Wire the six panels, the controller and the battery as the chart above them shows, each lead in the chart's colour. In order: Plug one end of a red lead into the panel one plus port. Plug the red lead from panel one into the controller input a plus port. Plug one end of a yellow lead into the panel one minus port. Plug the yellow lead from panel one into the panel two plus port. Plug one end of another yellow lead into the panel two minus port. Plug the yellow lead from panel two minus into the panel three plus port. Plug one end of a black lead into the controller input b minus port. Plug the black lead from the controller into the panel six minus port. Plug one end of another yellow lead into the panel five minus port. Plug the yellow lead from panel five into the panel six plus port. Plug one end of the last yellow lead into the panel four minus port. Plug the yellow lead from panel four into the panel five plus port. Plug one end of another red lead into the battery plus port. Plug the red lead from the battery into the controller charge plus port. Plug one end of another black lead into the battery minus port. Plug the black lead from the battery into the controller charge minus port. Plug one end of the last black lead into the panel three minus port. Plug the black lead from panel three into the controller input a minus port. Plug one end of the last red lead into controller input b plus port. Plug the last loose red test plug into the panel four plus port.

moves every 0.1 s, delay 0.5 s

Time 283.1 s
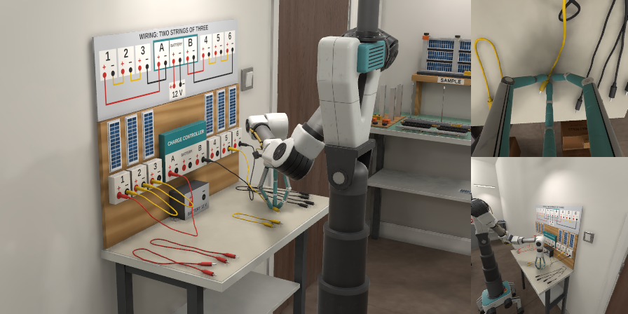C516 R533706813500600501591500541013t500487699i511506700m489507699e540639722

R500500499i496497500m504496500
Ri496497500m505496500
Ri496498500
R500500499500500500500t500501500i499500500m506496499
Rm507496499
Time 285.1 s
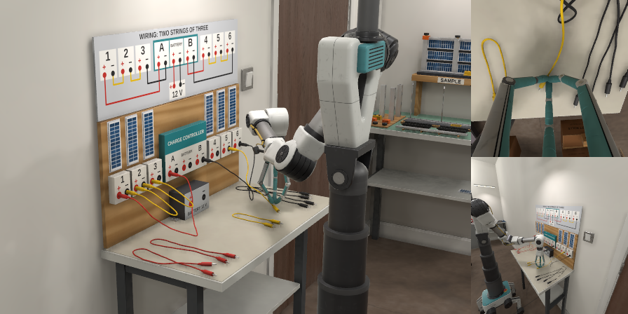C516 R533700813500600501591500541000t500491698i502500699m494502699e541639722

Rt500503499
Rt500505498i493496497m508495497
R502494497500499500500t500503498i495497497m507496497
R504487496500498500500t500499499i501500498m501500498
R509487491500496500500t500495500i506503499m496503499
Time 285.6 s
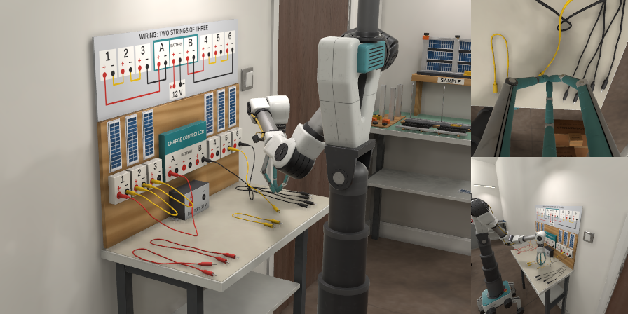C516 R534691816500600501585500553000t500493700i504502701m494503701e540639727

R514494487500494500500t500494500i506504499m494504499
R515502485499494500500i505503500m495503500
R511506488500495500500
R507505493500496500500
hold
hold
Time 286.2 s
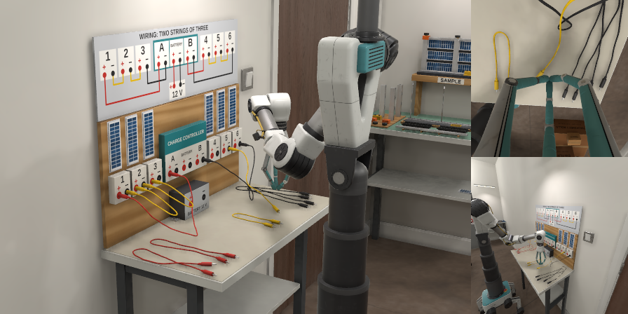C516 R535688814500600501583500556004t500490700i507504699m493504699e541639726

hold
hold
R495507499500505500500
R490514500500509500500
R486520501500513499500
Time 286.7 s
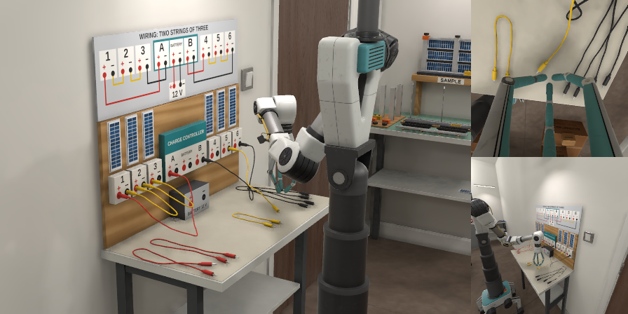C516 R539690811500600500579500561012t500487700i511506699m489506699e543641723

R485521501500513499500
R487521501500511500500
R491521500500509500500
R495517499
R498513499
R499510499
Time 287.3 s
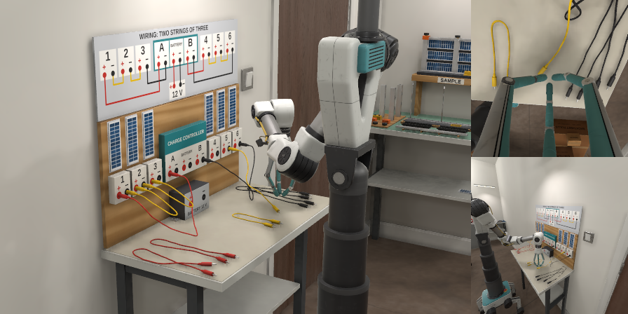C516 R537694811500600500584500554012t500487700i511506699m489506699e542640722

R500509499
R501509499
R501509499
hold
Ri498499500m502498500
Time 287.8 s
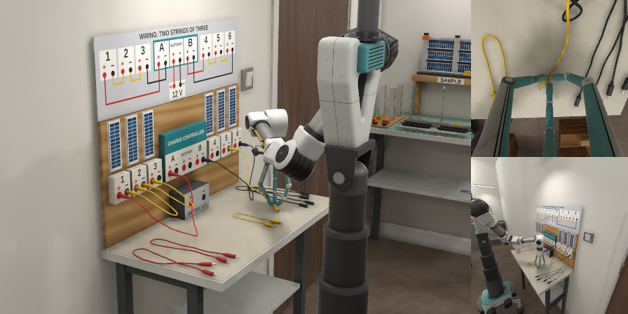C516 R533703812501600499590500544012t500487700i511506699m489506699e541639722

Ri496498500m504497500
R500500499
Ri496498500
Ri496498500m505497500
hold
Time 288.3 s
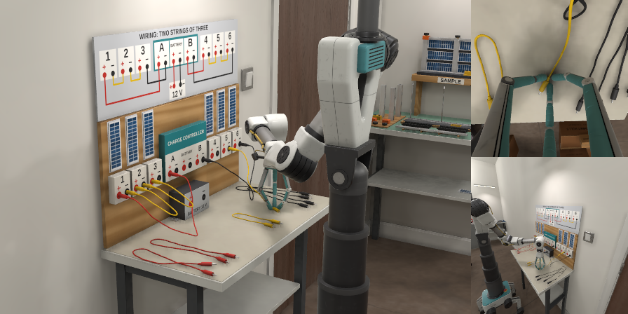C516 R532707812500600500590500544013t500487700i511506699m489507699e542640722

Ri496498500m505496499
Rm506496499
hold
Ri501500500
Rm506496499
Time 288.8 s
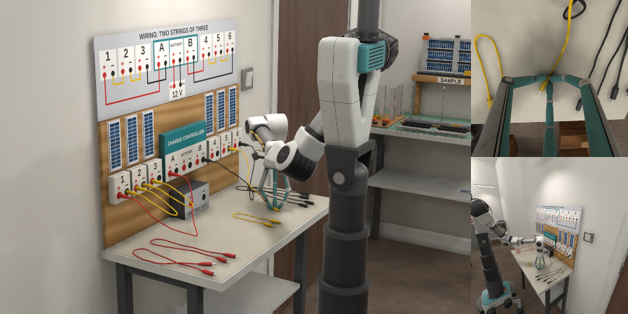C516 R533706812501600500590500544009t500486700i506504699m490506700e542640722

R500500498
R500499498t500504499i496497499m505496498
R500496498t500509497i490494496m510493495
R500493499t500510497i488493495m511492495
R500488499
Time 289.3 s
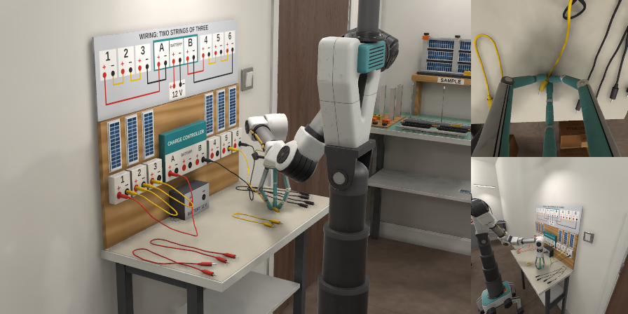C516 R533706812501600500590500544006t500485700i503503700m492505700e542640722

R500483499m511493495
R501478500500499500500t500509497
R502472503500498500500
R503467508500491500500
R503463511500481500500
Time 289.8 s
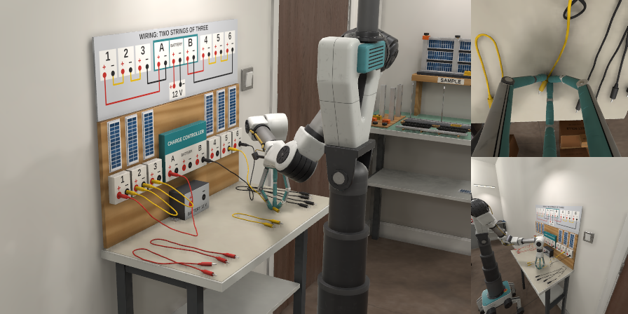C516 R533706812501600499590500544003t500487700i503502699m494505700e541640722

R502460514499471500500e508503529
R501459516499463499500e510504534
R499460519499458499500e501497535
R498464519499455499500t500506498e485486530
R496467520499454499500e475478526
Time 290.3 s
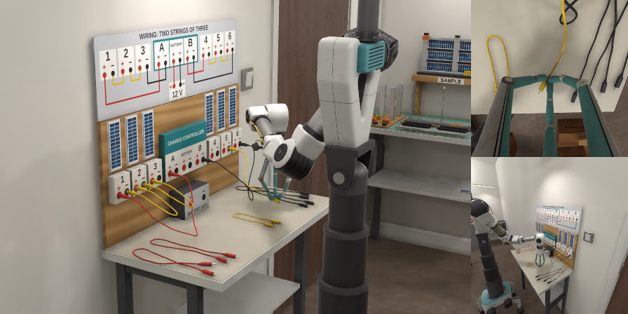C516 R533696813500600500588500547003t500487699i502502699m494505700e540638724

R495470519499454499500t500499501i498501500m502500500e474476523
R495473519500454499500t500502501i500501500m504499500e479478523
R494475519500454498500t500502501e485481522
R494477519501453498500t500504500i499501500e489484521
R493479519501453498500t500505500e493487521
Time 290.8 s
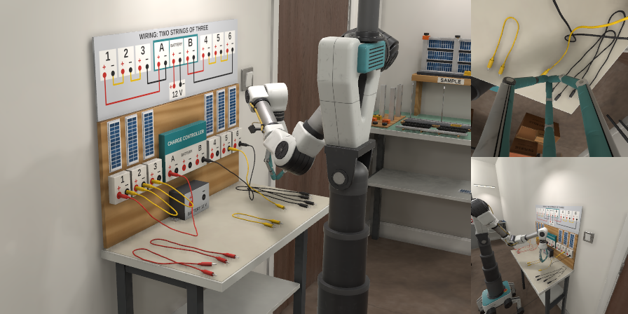C516 R533680821502600499552500585000t500491698i502500699m494502699e540638736

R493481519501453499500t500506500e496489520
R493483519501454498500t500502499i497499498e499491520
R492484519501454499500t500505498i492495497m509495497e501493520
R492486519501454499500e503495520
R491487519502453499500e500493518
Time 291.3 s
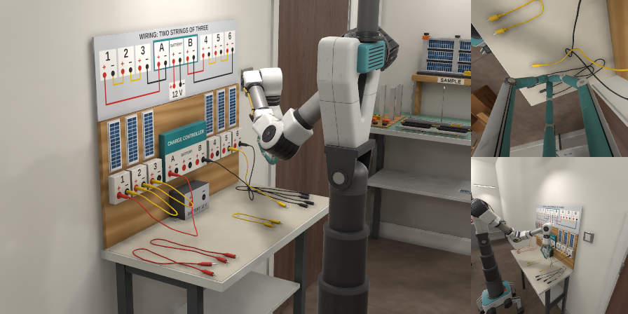C516 R531669830504600500486500599000t500491700i504501700m495503700e531629745

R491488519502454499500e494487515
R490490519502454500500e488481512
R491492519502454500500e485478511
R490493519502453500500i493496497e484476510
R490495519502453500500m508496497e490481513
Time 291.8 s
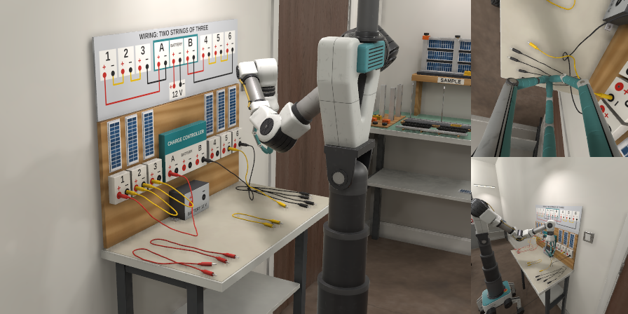C516 R527662839504600504426500568000t500493700i504502700m495503700e530625752

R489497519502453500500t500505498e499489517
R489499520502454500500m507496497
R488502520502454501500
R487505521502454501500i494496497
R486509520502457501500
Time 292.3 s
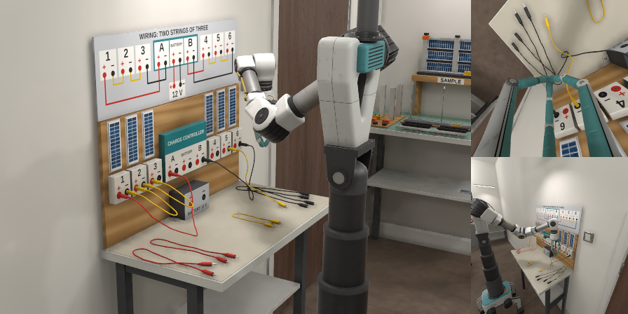C516 R523659848500600508400500505000t500493700i504502700m495503700e526618757

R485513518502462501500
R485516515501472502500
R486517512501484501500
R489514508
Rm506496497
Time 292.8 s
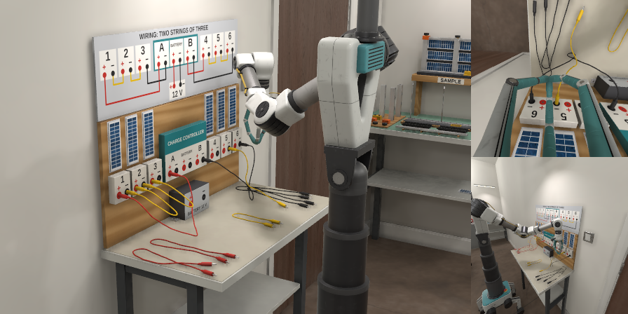C516 R517659857494599508420500440000t500493700i504502700m495502700e528616765

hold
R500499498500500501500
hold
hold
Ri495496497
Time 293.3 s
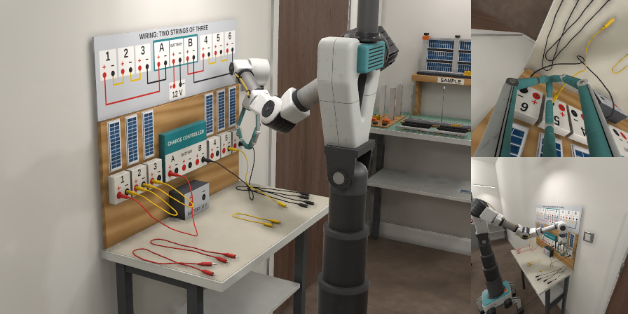C516 R511666864490599506448500415000t500494700i504502700m495502700e533616772

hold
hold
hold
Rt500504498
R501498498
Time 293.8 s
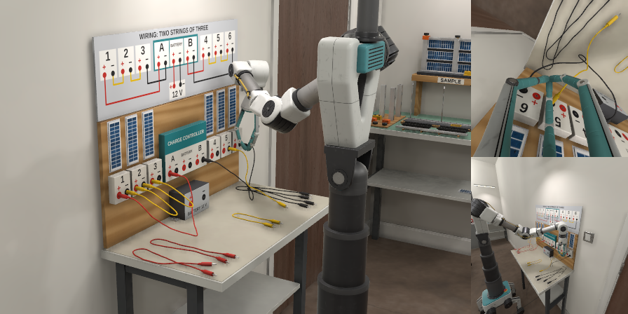C516 R510667864489599506448499415000t500494700i505502700m495502700e533616772

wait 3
R506493494500508499500m505496497e496497498
R512487490500517498500t500502499i498498498m502498498
R519482483499529498500t500497500i505502500m496502499
R523482478498537497500t500494500i509504500m492504500
R525486475497543498500
R524491475497545498500i505503500e487496484
R523495475497546498500i501501500m499501500e481489482
R521498475497545498500e480487483
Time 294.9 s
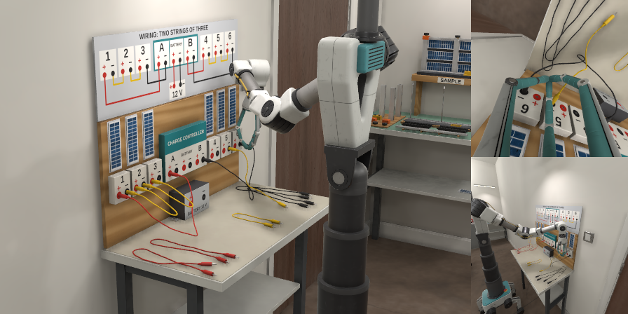C516 R512666863490599507441500419000t500493699i505502699m495502700e532615771

R519502474496545499500i499500500
R519505474496545499500m501500500
R519507475497545500500
R518509475497545500500i499500500
R517511476497546501500m501500500
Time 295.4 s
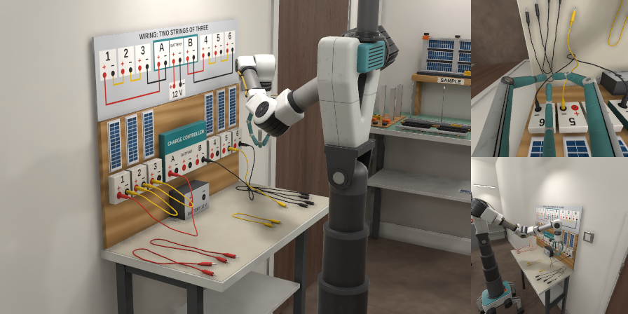C516 R522661854497600507406500467015t500487699i513506699m487506700e526615762

R515512476497546501500
R515514476498546500500
R514515476499545500500
R514516476500545500500e492497483
R513517477500545500500
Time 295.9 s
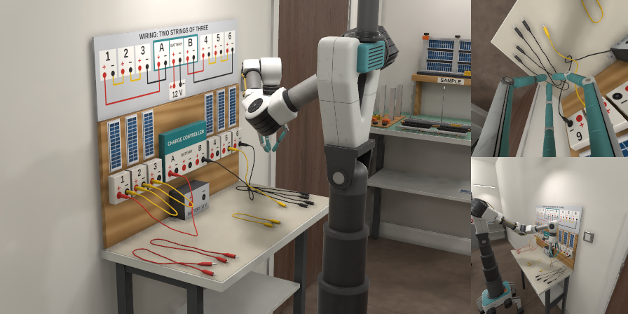C516 R531663844501600503406500533014t500487699i512506699m488506699e520613754

R512518478500546500500
R511519479500546499500
R510521480500546499500
R510521480500545500500e499503487
R509522482500545500500
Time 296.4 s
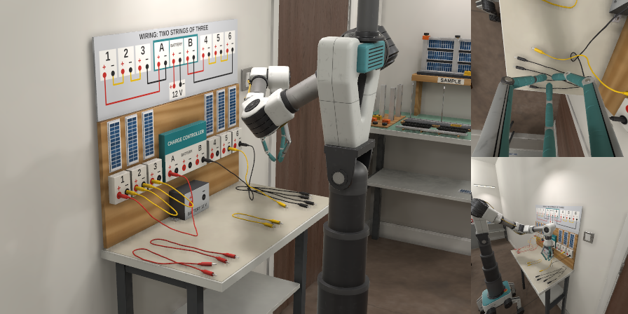C516 R537670834500600500448500585013t500487699i512506699m489506699e517613747

R508522484500545500500
R506520487500541500500
R505518490500536500500
R503515492500526500500
R502513495500517500500
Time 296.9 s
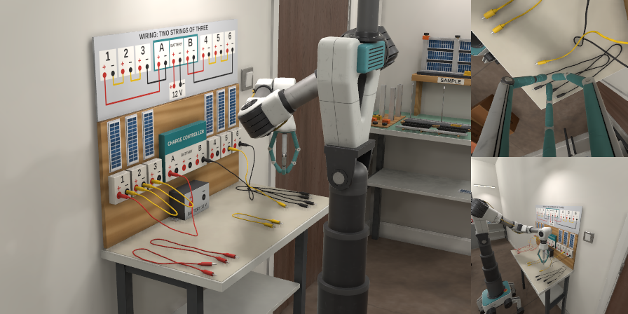C516 R542680824500600500520500598013t500487699i512506699m489506699e515612738

R501508496500509500500
R501504498
hold
hold
hold
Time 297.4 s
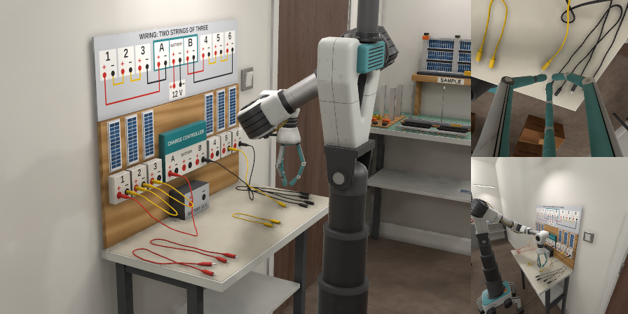C516 R544688820500600500565501576013t500487699i512506699m489506699e514611735

R491510502500502499500
R483521506501505499500
R480530507501506499500
R483530506501505500500
R490524503
R496516500
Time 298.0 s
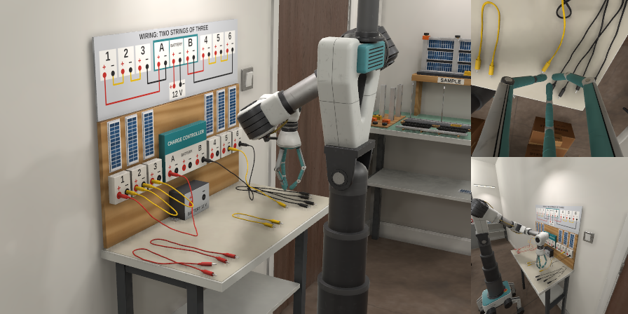C516 R544690820500600499571501570013t500487699i512506699m489506699e514612735

R499511499
R500509499
R500508499
R501507499
R501505498i499500500m502499500
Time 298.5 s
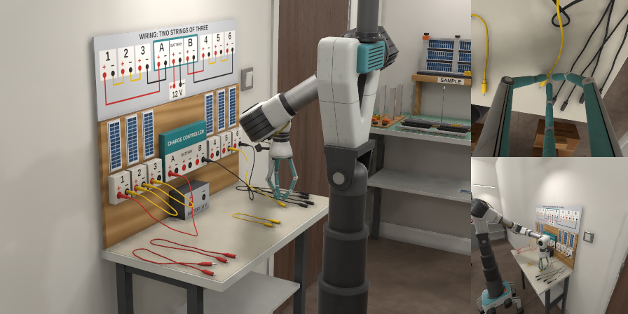C516 R538701822501600500575500566013t500487699i512506699m489506699e516614736

Rt500505499i494497498m507496498
R500500499t500508497i490495496m510493496
R500499499
Rt500508497i494497498m508493496
Rt500505499i500499501m504495499
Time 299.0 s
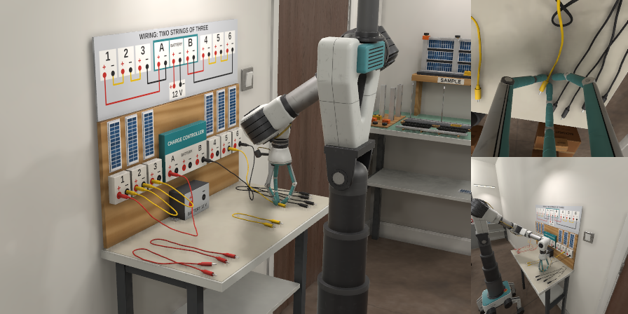C516 R537706823500600500576500566013t500487699i512506699m489507699e517616736

Ri501499501
Ri499499500
Rm504495498
hold
hold
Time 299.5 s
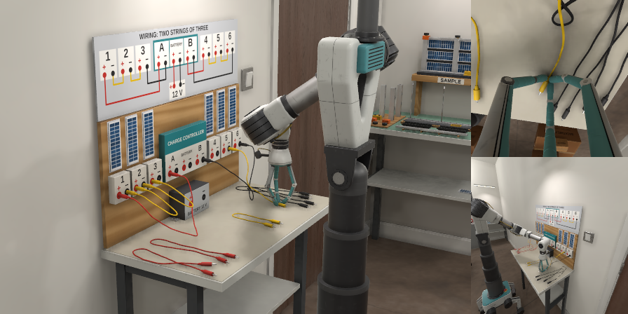C516 R537707823500600500576500566005t500488698i504503696m493506698e517616736

hold
hold
hold
R500500499
hold
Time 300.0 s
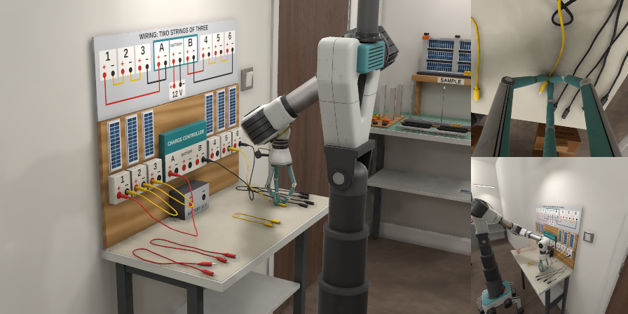C516 R537707823500600500576500566005t500488699i505503697m493506699e517616736

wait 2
R500498499t500507498i497498498m505494497
R500496499t500508498i496497498m507493497
R500493499
R500490499t500505499i500499500m503495498
R500485498t500506498i499498500m504495498
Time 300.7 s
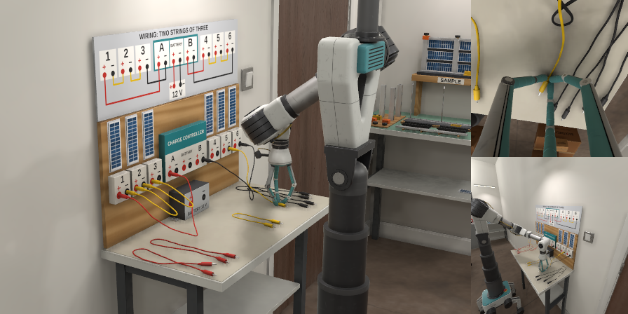C516 R537707823500600500576500566005t500488699i505503697m494506699e517616736

R501481499
R501474501500498500500
R502469504500495500500
R501464506499486500500
R500461509499476499500
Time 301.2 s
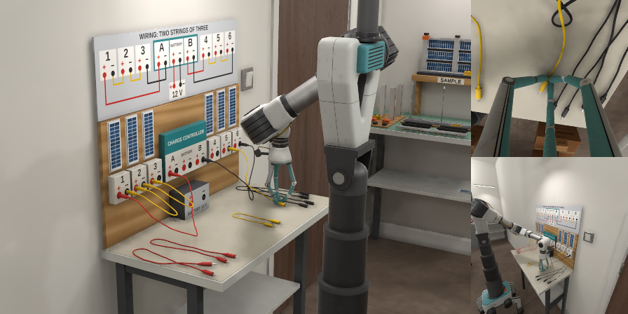C516 R537705823500600500576500566004t500488699i505503697m494506699e517615736

R499458512499466499500e498492515
R497458514500460499500
R495460515500456499500
R494464516499455499500
R493468516499454498500
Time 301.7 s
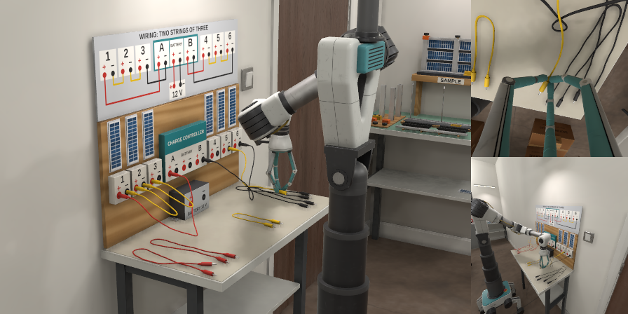C516 R537693824500600500569500573004t500489699i505503697m494507699e515612737

R492471516500454498500
R492474516500454499500
R491476515500454499500
R491478516501454499500
R490480516501453499500e505500514
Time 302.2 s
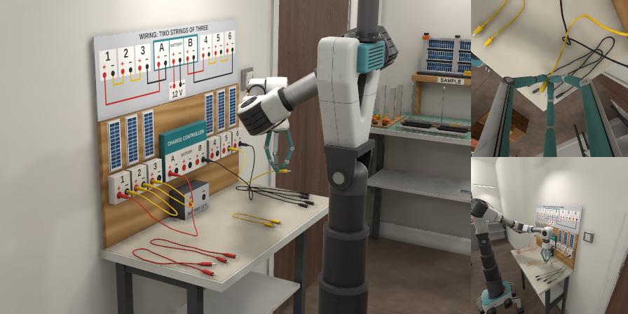C516 R536677831502600500515500599004t500489699i505503698m494507699e514610742

R490482515502453499500
R489484516502454499500
R489486516502454499500
R489487516502454499500
R489489516502453500500
